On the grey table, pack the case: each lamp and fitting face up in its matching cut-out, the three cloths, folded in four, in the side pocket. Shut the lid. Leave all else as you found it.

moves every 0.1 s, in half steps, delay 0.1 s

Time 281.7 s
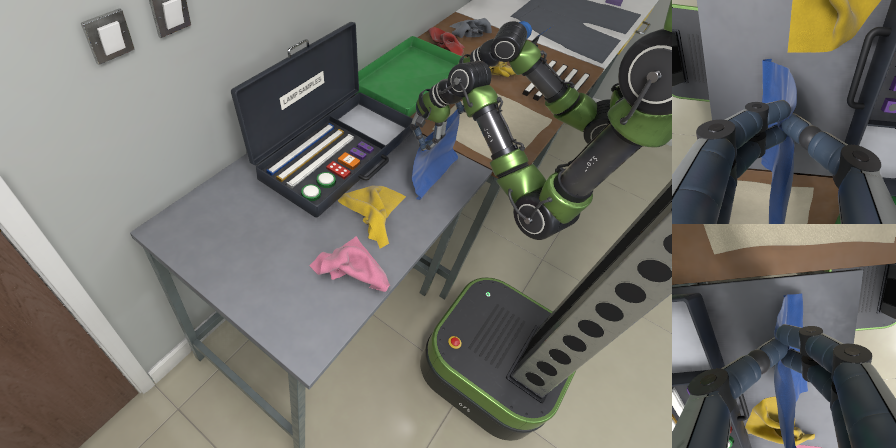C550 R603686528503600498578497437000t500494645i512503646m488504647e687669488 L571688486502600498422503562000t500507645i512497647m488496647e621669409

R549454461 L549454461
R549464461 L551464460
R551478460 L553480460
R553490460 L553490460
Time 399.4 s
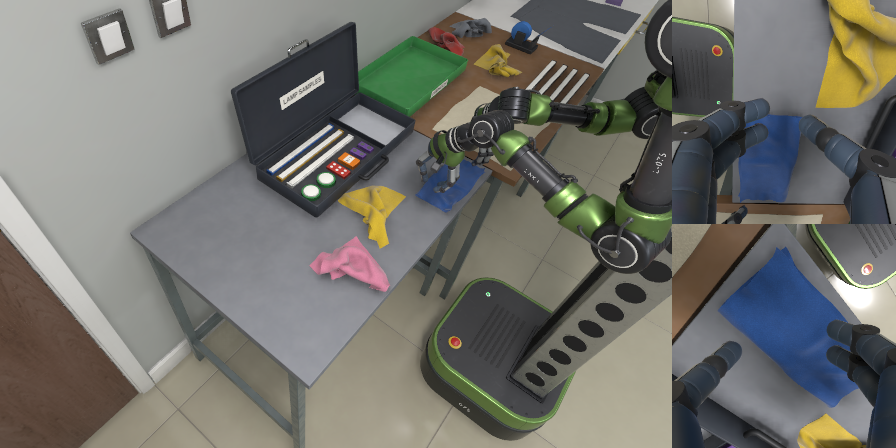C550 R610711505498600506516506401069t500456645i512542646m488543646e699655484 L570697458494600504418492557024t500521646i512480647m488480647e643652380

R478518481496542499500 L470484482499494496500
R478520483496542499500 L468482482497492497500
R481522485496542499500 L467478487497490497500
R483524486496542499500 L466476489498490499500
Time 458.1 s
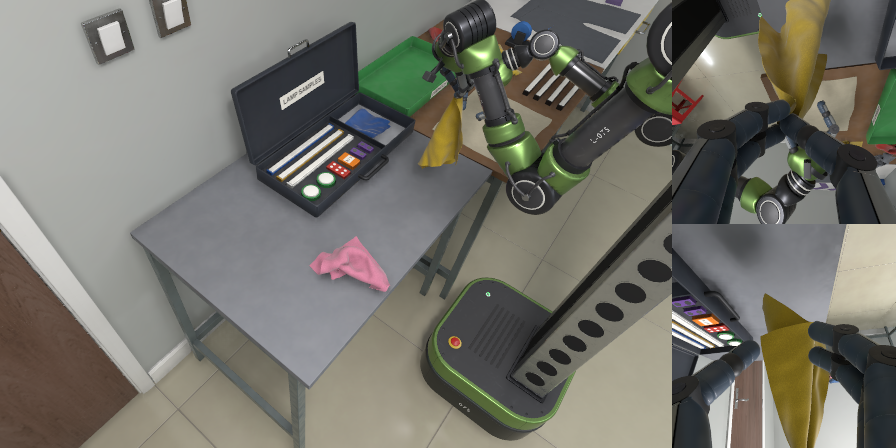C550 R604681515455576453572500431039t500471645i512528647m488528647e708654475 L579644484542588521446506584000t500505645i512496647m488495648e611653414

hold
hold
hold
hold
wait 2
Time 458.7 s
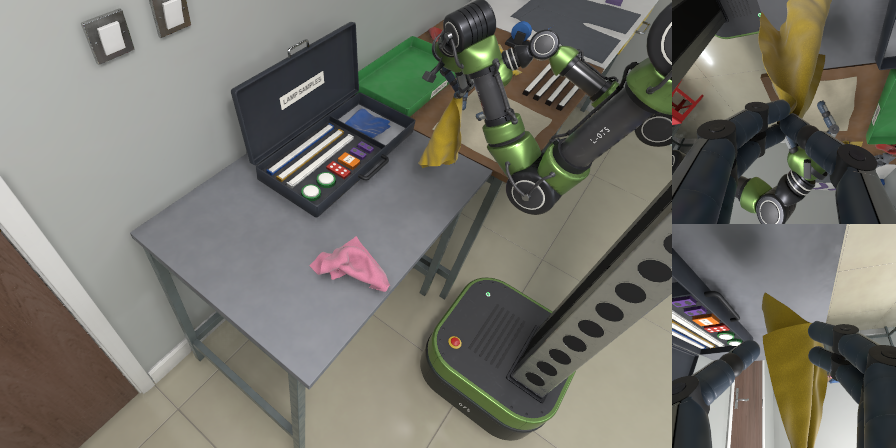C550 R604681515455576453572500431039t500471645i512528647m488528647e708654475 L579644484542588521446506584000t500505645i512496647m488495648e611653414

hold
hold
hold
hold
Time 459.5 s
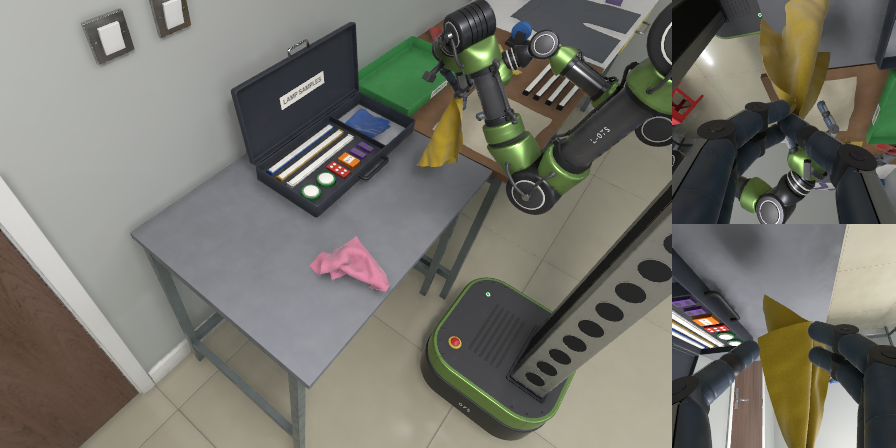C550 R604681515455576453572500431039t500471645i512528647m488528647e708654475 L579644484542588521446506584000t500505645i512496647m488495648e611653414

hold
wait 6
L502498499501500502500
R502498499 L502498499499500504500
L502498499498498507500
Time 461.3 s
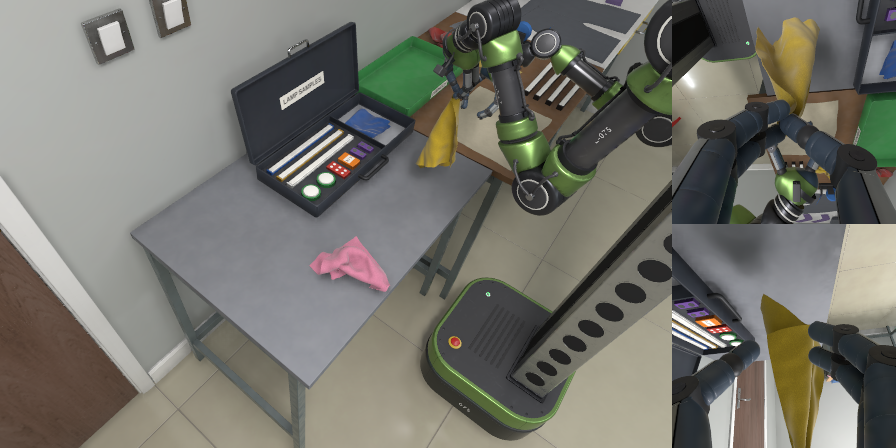C550 R605680516455576454571500430039t500471645i512528647m488528647e708654475 L579645484520597516436500577000t500505645i512496647m488495648e615653414

R507498504500502500500 L504500499491488526500
R507498504500504500500 L503500497490488524500
R507498502 L503500497490490524500
R507498502 L503500497490490524500
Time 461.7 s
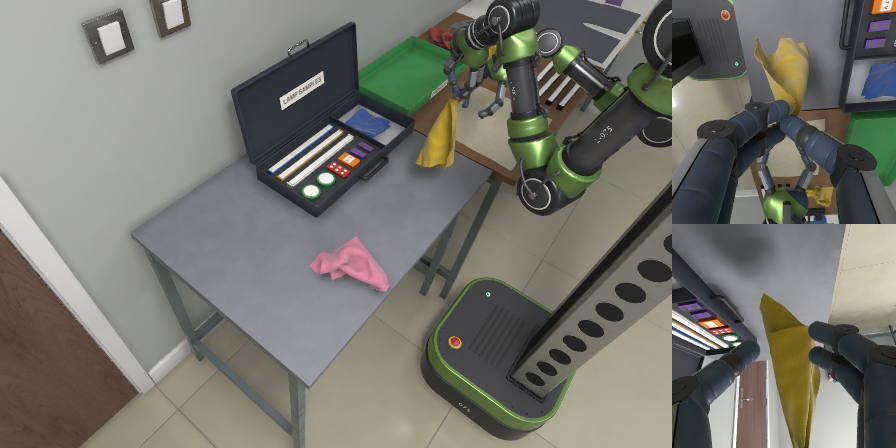C550 R607680517454576455570500429039t500471645i512528647m488528647e709654474 L579645483504599512431495573000t500505645i512496647m488495648e618654414

R507498504500502500500 L504500499491488526500
R507498504 L504502499491488526500
R507498504500502500500 L504502499489490526500
R505498503500502500500 L503502497488490524500
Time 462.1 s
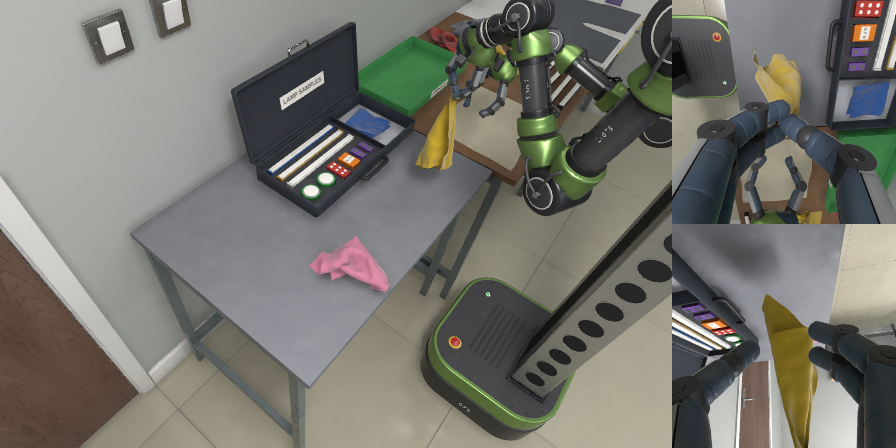C550 R608680518454576455569500428039t500471645i512528647m488528647e709654474 L579645483489599505428488568000t500505645i512496647m488495648e621654413

R505498503 L503502497488492524500
R505498503500502500500 L501502498489492526500
R507498502 L501502498489492526500
R507498502500502500500 L503502497489492526500
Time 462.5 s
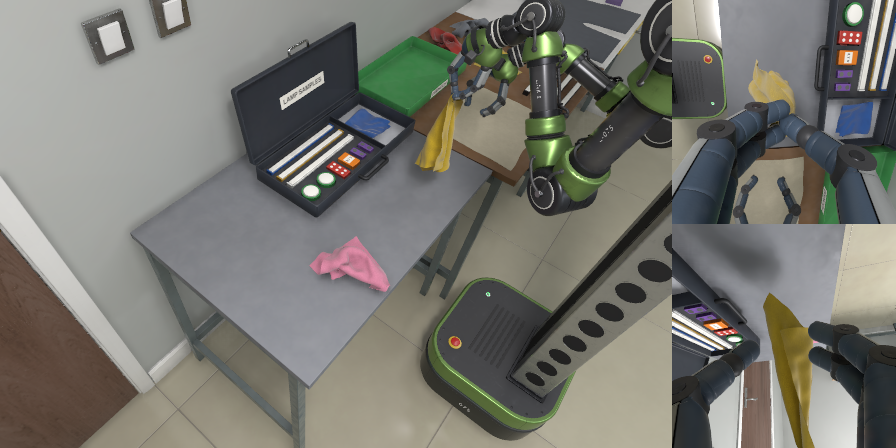C550 R608680519453576456569500427039t500471645i512528647m488528647e709654473 L578646483474596498427482566000t500505645i512496647m488495648e623654412

R507498502 L503502497489494526500
R507498502500502500500 L504502499489494526500
R507498502 L502502499488494524500
R505498503500502500500 L501502498488494524500
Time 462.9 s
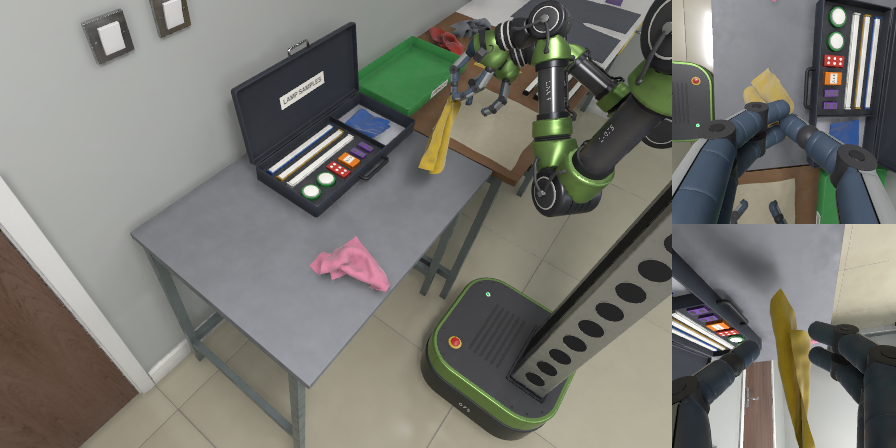C550 R609680520453576456568500426039t500471645i512528647m488528647e709654473 L578646483460591490428475564000t500505645i512496647m488495648e625655411

R506498505 L501504498488494524500
R505498503500502500500 L501504498490494524500
R505496503 L503502497492494521500
R504498501502502499500 L503500497493496519500
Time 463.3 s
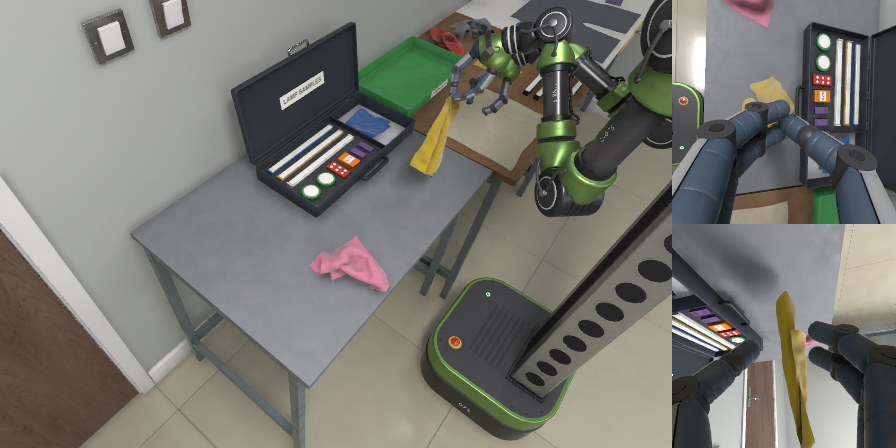C550 R610680521452576456567500426039t500471645i512528647m488528647e709654472 L578647483448584483429469564000t500505645i512496647m488495648e626655410

R504498501 L501500498494496514500
L501502498495498510500
L501500498496498507500
R502498499 L501500498
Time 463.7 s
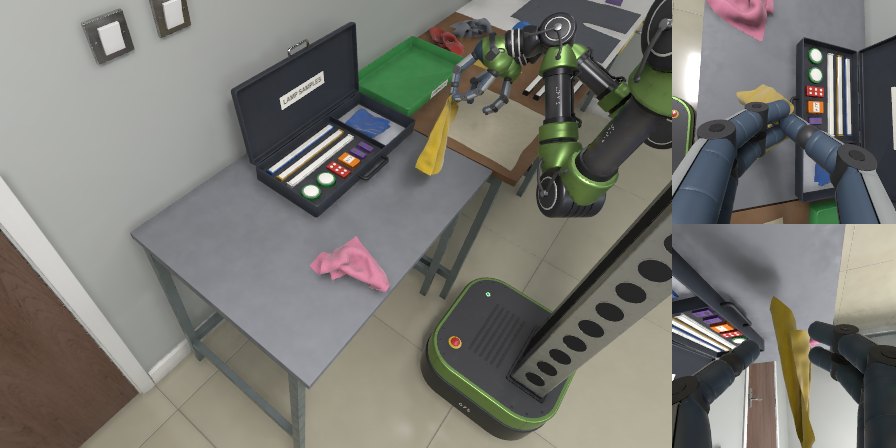C550 R610679521452577457567500425039t500471645i512528647m488528647e709654472 L578647482442579479431466563000t500505645i512496647m488495648e627655410

hold
hold
hold
hold
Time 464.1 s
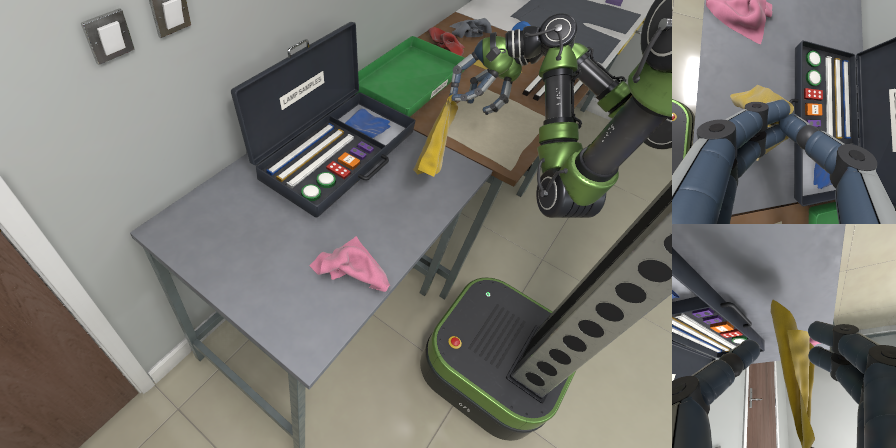C550 R611679521452577457567500425039t500471645i512528647m488528647e709654472 L578647482442578478431466563000t500505645i512496647m488495648e627655410

hold
hold
hold
hold
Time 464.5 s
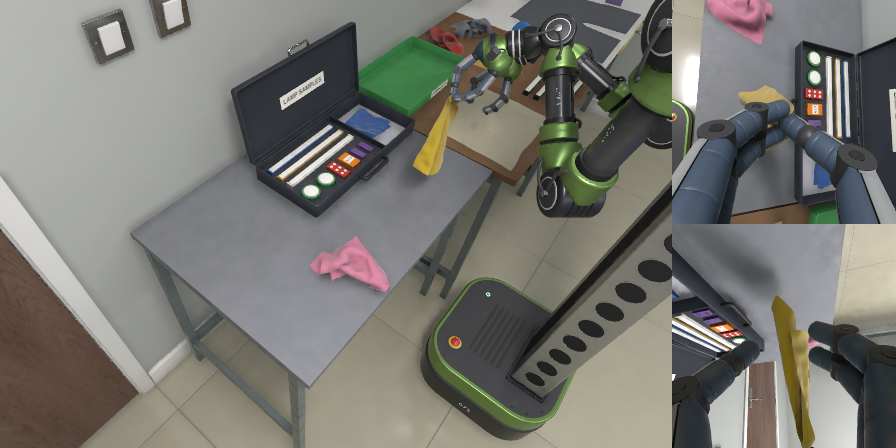C550 R611679521452577457567500425039t500471645i512528647m488528647e709654472 L578647482442578478431466563000t500505645i512496647m488495648e627655410

hold
hold
hold
hold
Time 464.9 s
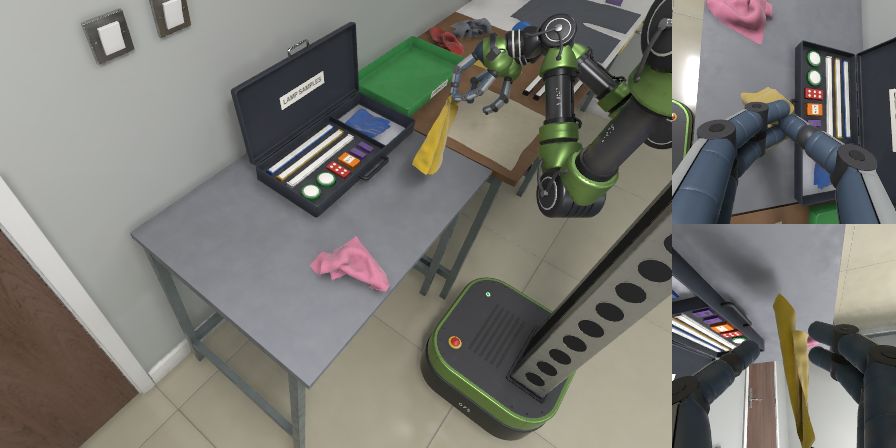C550 R611679521452577457567500425039t500471645i512528647m488528647e709654472 L578647482442578478431466563000t500505645i512496647m488495648e627655410

hold
hold
hold
hold
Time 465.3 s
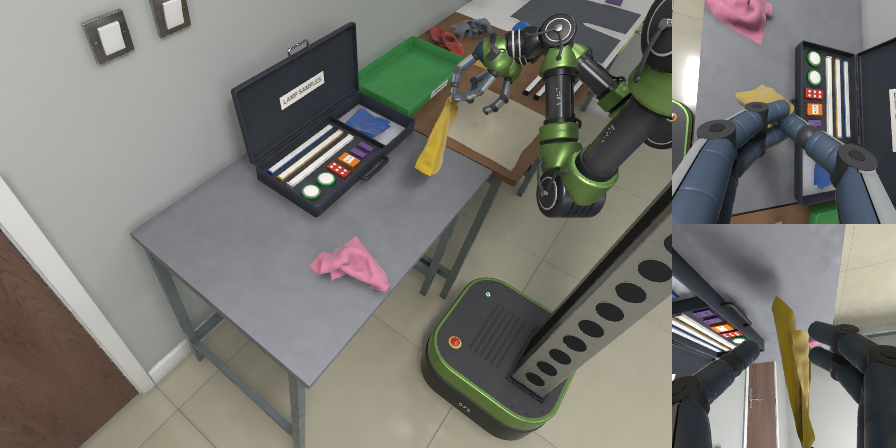C550 R611679521452577457567500425039t500471645i512528647m488528647e709654472 L578647482442578478431466563000t500505645i512496647m488495648e627655410

hold
hold
hold
hold
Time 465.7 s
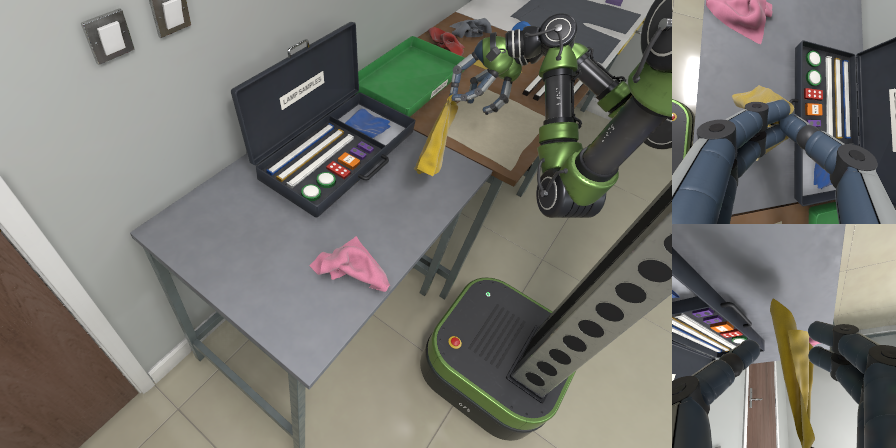C550 R611679521452577457567500425039t500471645i512528647m488528647e709654472 L578647482442578478431466563000t500505645i512496647m488495648e627655410

hold
hold
hold
hold
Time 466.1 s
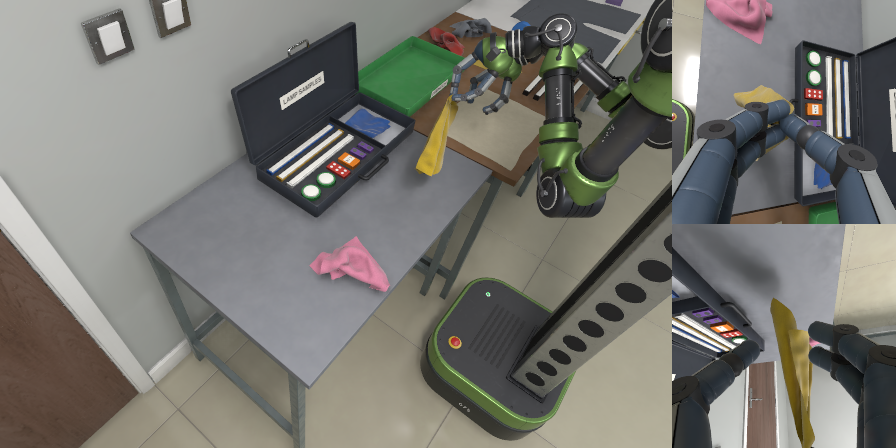C550 R611679521452577457567500425039t500471645i512528647m488528647e709654472 L578647482442578478431466563000t500505645i512496647m488495648e627655410

hold
hold
hold
hold
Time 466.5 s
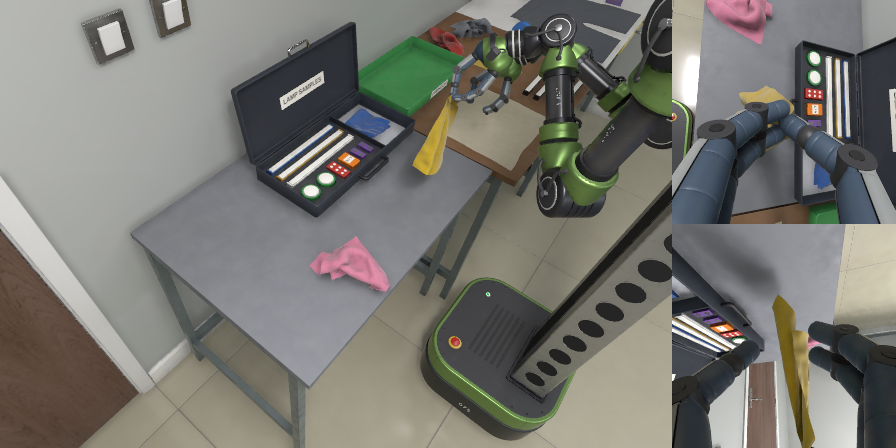C550 R611679521452577457567500425039t500471645i512528647m488528647e709654472 L578647482442578478431466563000t500505645i512496647m488495648e627655410

hold
hold
hold
hold
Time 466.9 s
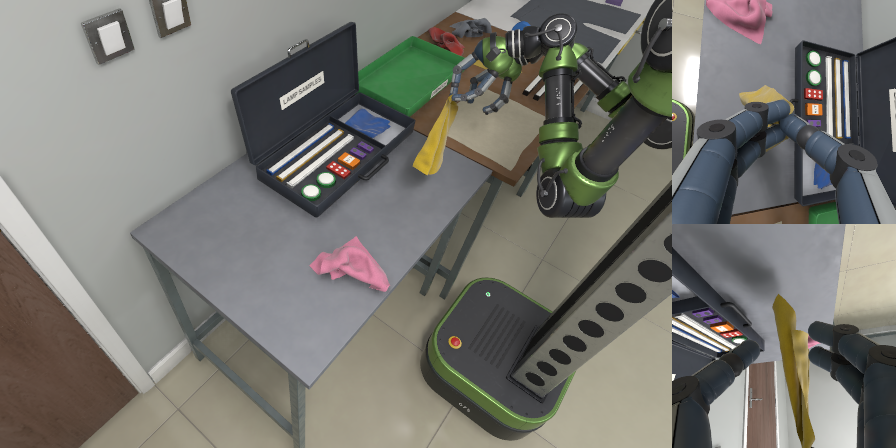C550 R611679521452577457567500425039t500471645i512528647m488528647e709654472 L578647482442578478431466563000t500505645i512496647m488495648e627655410

hold
hold
hold
hold
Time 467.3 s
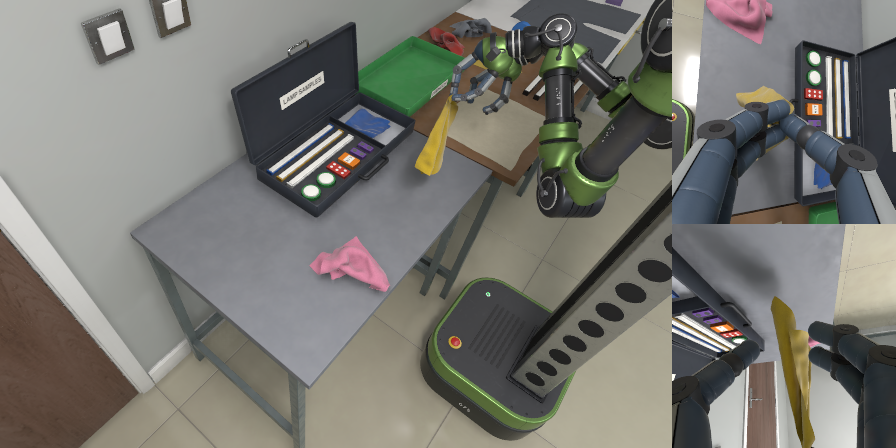C550 R611679521452577457567500425039t500471645i512528647m488528647e709654472 L578647482442578478431466563000t500505645i512496647m488495648e627655410

hold
hold
hold
hold
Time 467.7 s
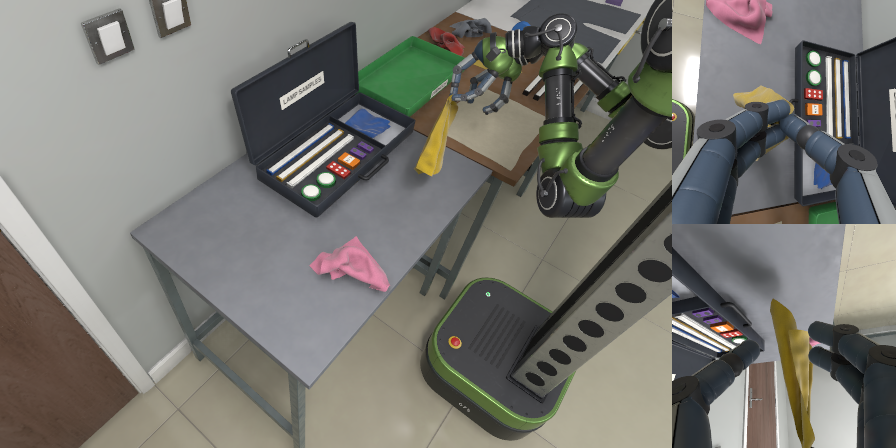C550 R611679521452577457567500425039t500471645i512528647m488528647e709654472 L578647482442578478431466563000t500505645i512496647m488495648e627655410

hold
hold
hold
hold
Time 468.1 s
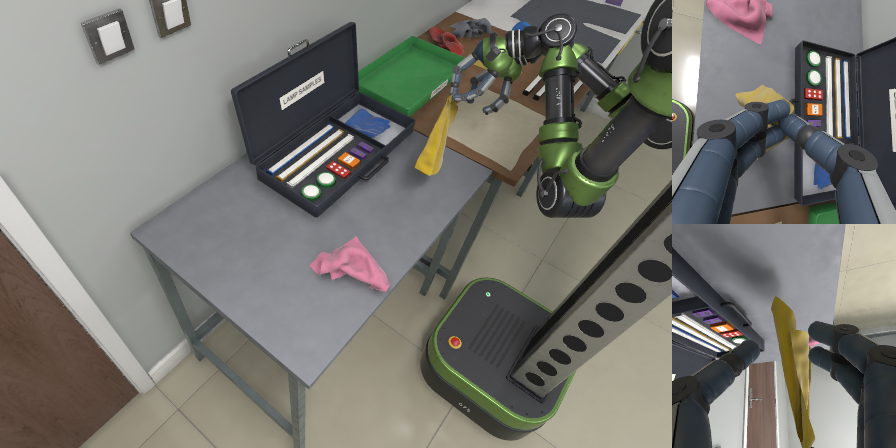C550 R611679521452577457567500425039t500471645i512528647m488528647e709654472 L578647482442578478431466563000t500505645i512496647m488495648e627655410

hold
hold
hold
hold
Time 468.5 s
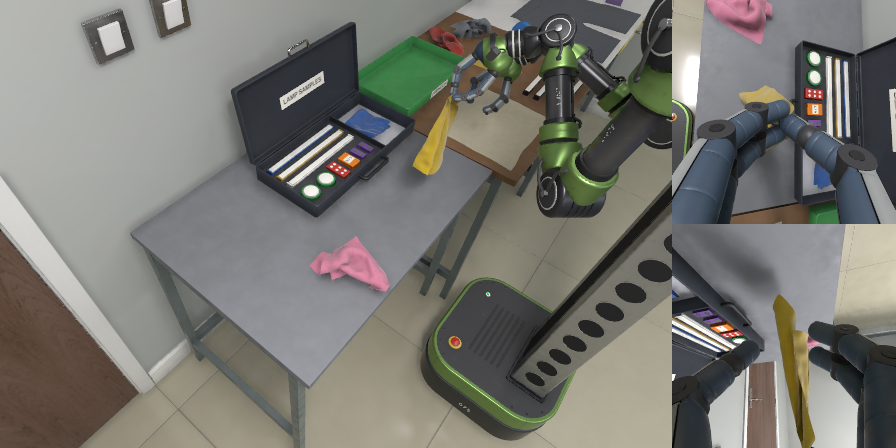C550 R611679521452577457567500425039t500471645i512528647m488528647e709654472 L578647482442578478431466563000t500505645i512496647m488495648e627655410

hold
hold
hold
hold
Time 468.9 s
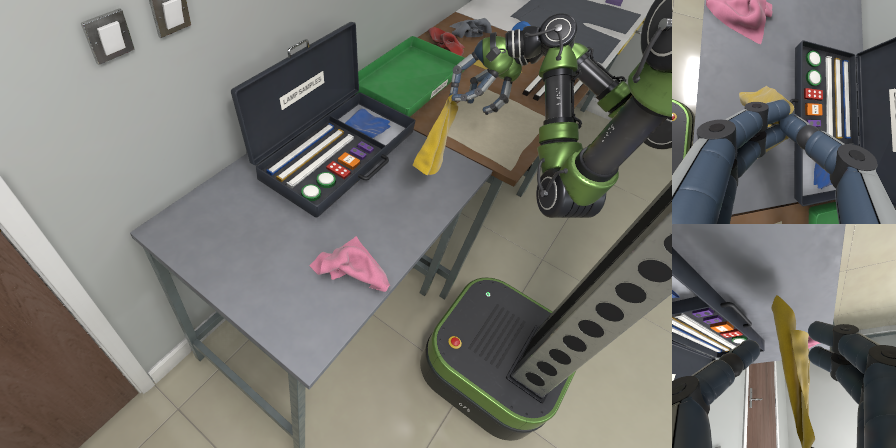C550 R611679521452577457567500425039t500471645i512528647m488528647e709654472 L578647482442578478431466563000t500505645i512496647m488495648e627655410

hold
hold
hold
hold
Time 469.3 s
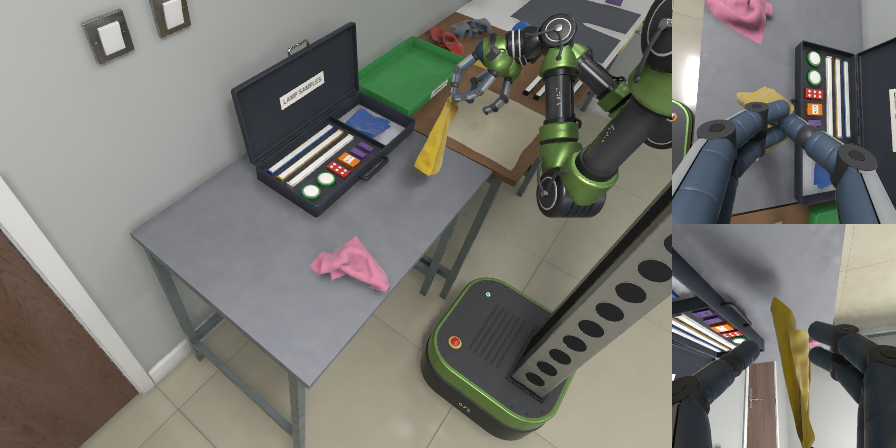C550 R611679521452577457567500425039t500471645i512528647m488528647e709654472 L578647482442578478431466563000t500505645i512496647m488495648e627655410

hold
hold
hold
hold
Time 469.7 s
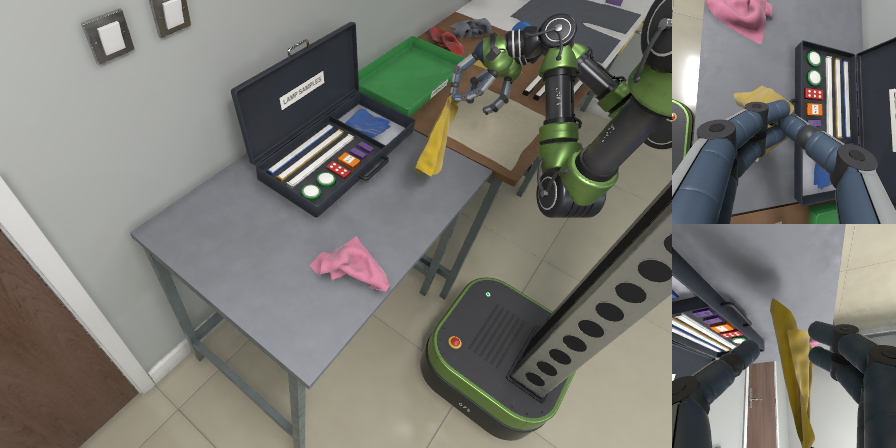C550 R611679521452577457567500425039t500471645i512528647m488528647e709654472 L578647482442578478431466563000t500505645i512496647m488495648e627655410

hold
hold
hold
hold
hold
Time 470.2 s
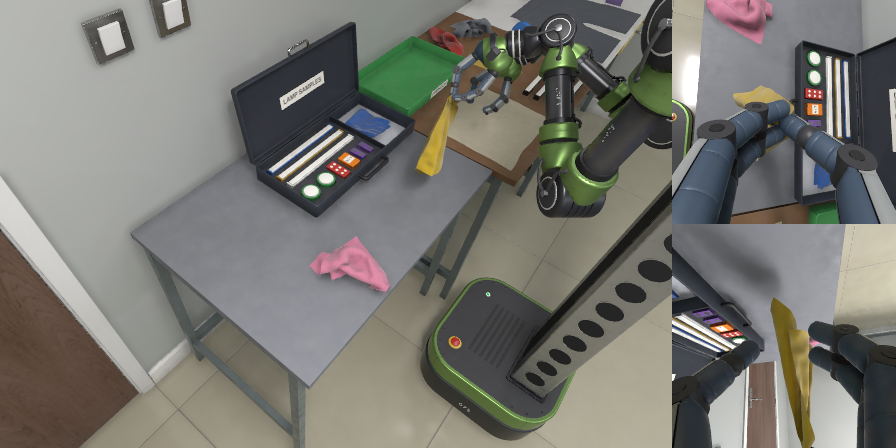C550 R611679521452577457567500425039t500471645i512528647m488528647e709654472 L578647482442578478431466563000t500505645i512496647m488495648e627655410

hold
hold
hold
hold
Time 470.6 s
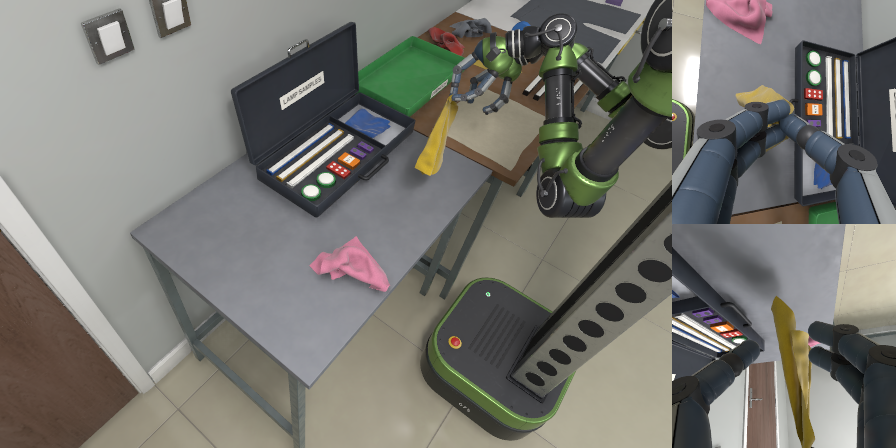C550 R611679521452577457567500425039t500471645i512528647m488528647e709654472 L578647482442578478431466563000t500505645i512496647m488495648e627655410

hold
hold
hold
hold
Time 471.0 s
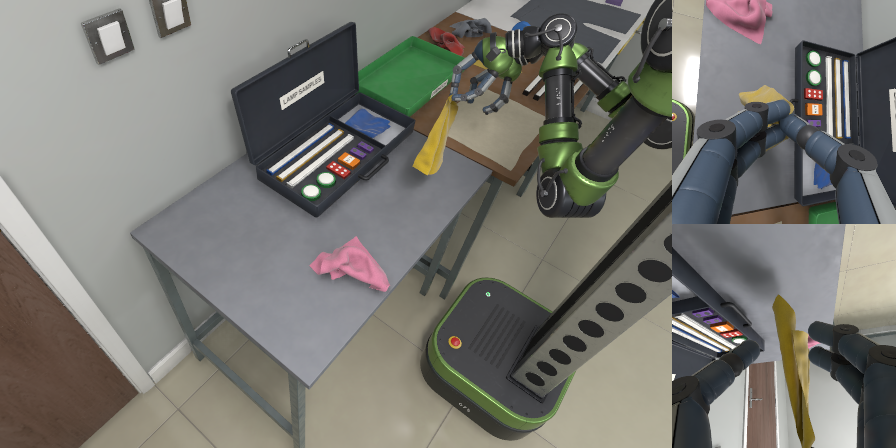C550 R611679521452577457567500425039t500471645i512528647m488528647e709654472 L578647482442578478431466563000t500505645i512496647m488495648e627655410

hold
hold
hold
hold
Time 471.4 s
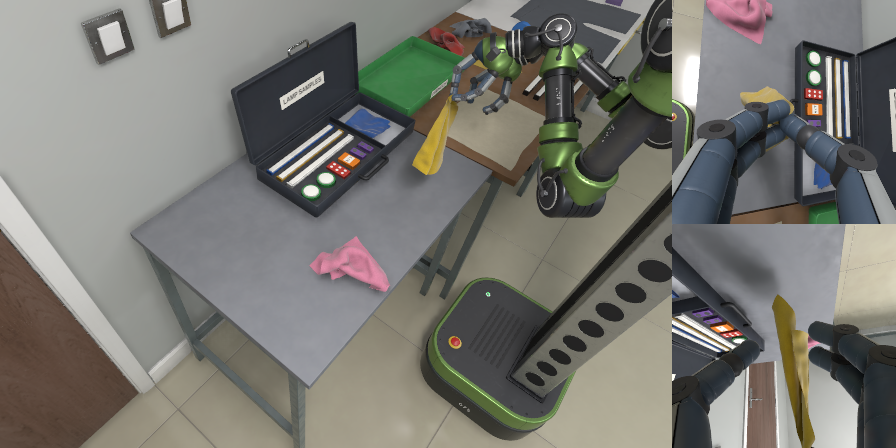C550 R611679521452577457567500425039t500471645i512528647m488528647e709654472 L578647482442578478431466563000t500505645i512496647m488495648e627655410

hold
hold
hold
hold
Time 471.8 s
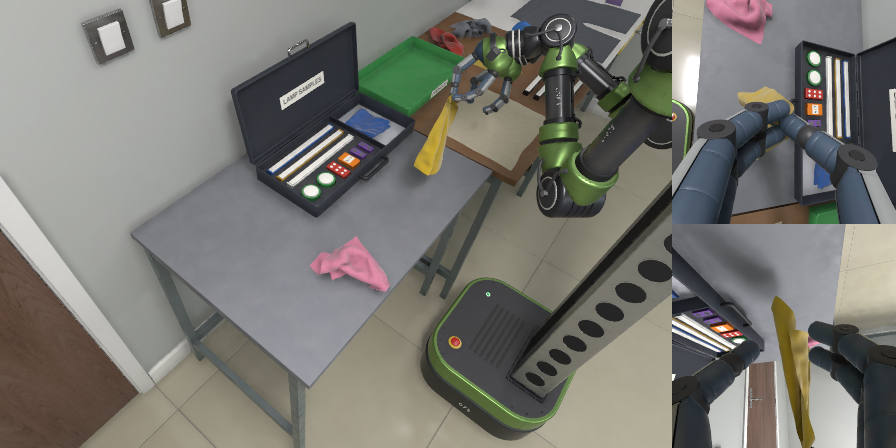C550 R611679521452577457567500425039t500471645i512528647m488528647e709654472 L578647482442578478431466563000t500505645i512496647m488495648e627655410

hold
hold
hold
hold
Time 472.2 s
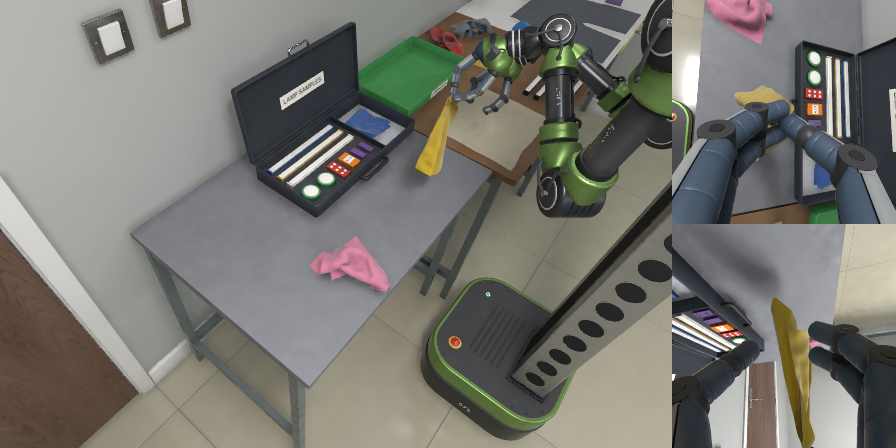C550 R611679521452577457567500425039t500471645i512528647m488528647e709654472 L578647482442578478431466563000t500505645i512496647m488495648e627655410

hold
hold
R499504496
R496508495502498499500
R491518490503496497500
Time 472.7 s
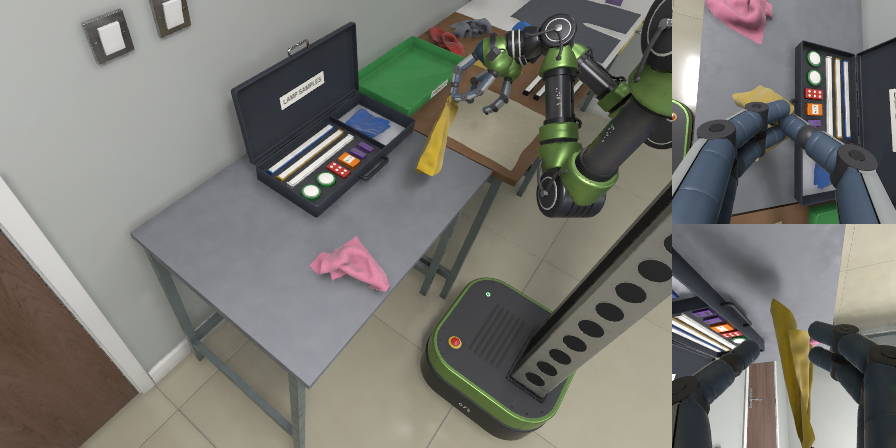C550 R610680521452577457567500425039t500471645i512528647m488528647e709654472 L578647482442578478431466563000t500505645i512496647m488495648e627655410

R485526490507494494500
R482534487508492491500
R480536487508490491500
R479536485508490491500
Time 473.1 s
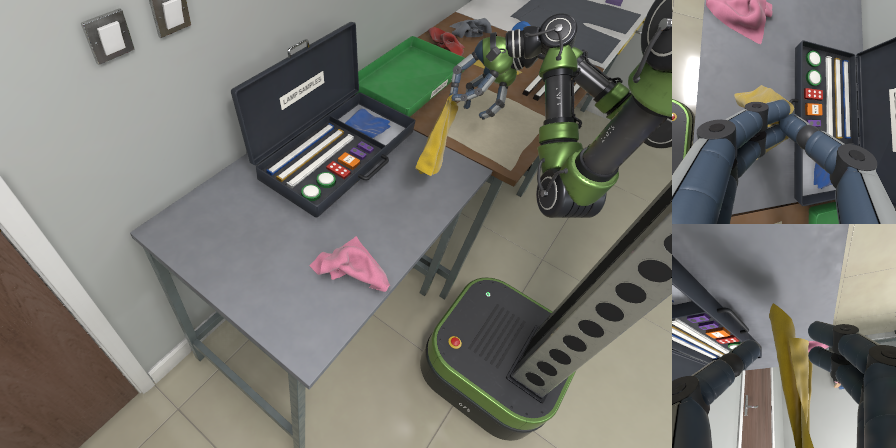C550 R608685519457580458570500428039t500471645i512528647m488528647e708654475 L578647482442578478431466563000t500505645i512496647m488495648e627655410

R482534487508490493500
R486526489
R490518493505496496500
hold
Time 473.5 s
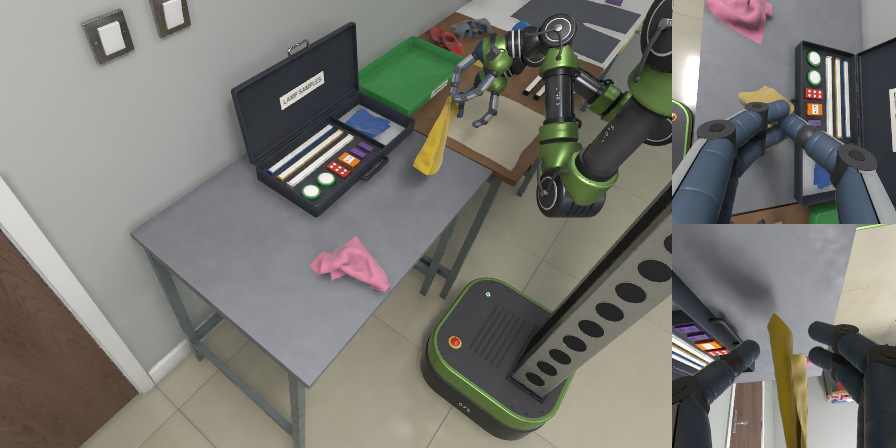C550 R605690518462583459573500432039t500471645i512528647m488528647e707655477 L578647482442578478431466563000t500505645i512496647m488495648e627655410

hold
hold
R501500498
hold
